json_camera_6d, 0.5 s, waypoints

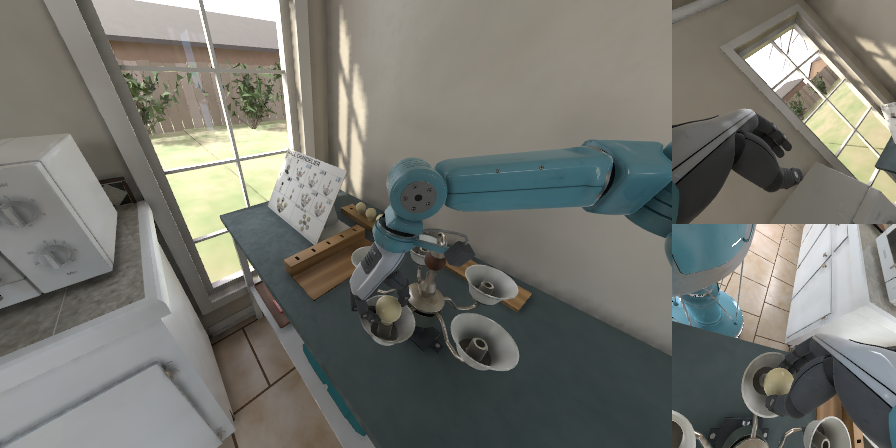R 93 148 397, 42 72 55, -89 45 9, 36, tips 14 22 124, 22 72 125, 4 72 125. L -556 -261 95, -13 39 91, 19 91 -37, 30, tips 16 -24 124, 21 -69 125, 4 -69 125. Base. Head -13 32. Camera 530, 0 -84 -53
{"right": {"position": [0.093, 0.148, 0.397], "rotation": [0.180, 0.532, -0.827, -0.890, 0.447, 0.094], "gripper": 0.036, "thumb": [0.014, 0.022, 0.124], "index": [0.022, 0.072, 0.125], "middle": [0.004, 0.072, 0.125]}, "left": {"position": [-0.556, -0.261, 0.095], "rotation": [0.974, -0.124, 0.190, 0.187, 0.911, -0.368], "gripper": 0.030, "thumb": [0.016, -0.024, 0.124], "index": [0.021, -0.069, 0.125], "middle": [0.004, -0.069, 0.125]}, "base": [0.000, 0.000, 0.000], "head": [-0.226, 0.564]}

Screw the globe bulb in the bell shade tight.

{"right": {"position": [0.092, 0.147, 0.398], "rotation": [-0.810, 0.315, -0.495, -0.533, -0.041, 0.845], "gripper": 0.021, "thumb": [0.018, 0.040, 0.120], "index": [0.021, 0.060, 0.122], "middle": [0.004, 0.067, 0.124]}, "left": {"position": [-0.556, -0.261, 0.095], "rotation": [0.974, -0.124, 0.190, 0.188, 0.911, -0.368], "gripper": 0.030, "thumb": [0.016, -0.025, 0.124], "index": [0.021, -0.069, 0.125], "middle": [0.004, -0.069, 0.125]}, "base": [0.000, 0.000, 0.000], "head": [-0.227, 0.564]}
